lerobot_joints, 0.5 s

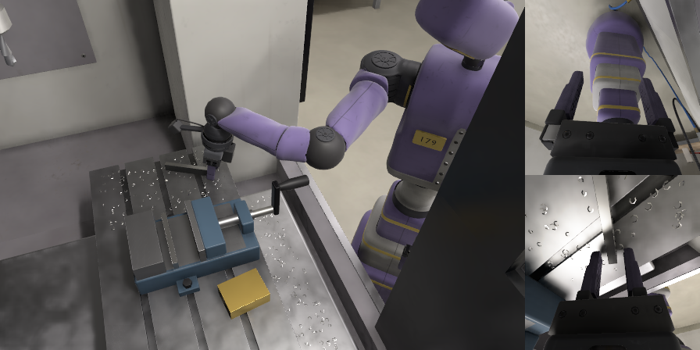R joints 89 4 88 93 -80 -83 -22, 294 -457 473, 5 -17 -98, -96 -27 0, 26. L joints 30 20 -49 118 36 -116 62, 273 50 362, 0 0 -100, 0 -100 0, 68. Torso joints 352. Camera 861 -51 1210, -61 -29 -74, -44 90 0
{"right_j1.pos": 89.1, "right_j2.pos": 3.5, "right_j3.pos": 87.8, "right_j4.pos": 92.8, "right_j5.pos": -80.2, "right_j6.pos": -83.5, "right_j7.pos": -21.8, "right_grip.pos": 39, "left_j1.pos": 30.4, "left_j2.pos": 20.4, "left_j3.pos": -49.5, "left_j4.pos": 118.2, "left_j5.pos": 35.9, "left_j6.pos": -115.8, "left_j7.pos": 61.6, "left_grip.pos": 100, "t1.pos": 351.7}

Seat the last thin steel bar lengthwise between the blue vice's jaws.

{"right_j1.pos": 89.3, "right_j2.pos": 3.8, "right_j3.pos": 87.6, "right_j4.pos": 92.5, "right_j5.pos": -80.4, "right_j6.pos": -83.7, "right_j7.pos": -21.8, "right_grip.pos": 0, "left_j1.pos": 30.4, "left_j2.pos": 20.3, "left_j3.pos": -49.5, "left_j4.pos": 118.2, "left_j5.pos": 35.9, "left_j6.pos": -115.8, "left_j7.pos": 61.6, "left_grip.pos": 100, "t1.pos": 351.7}
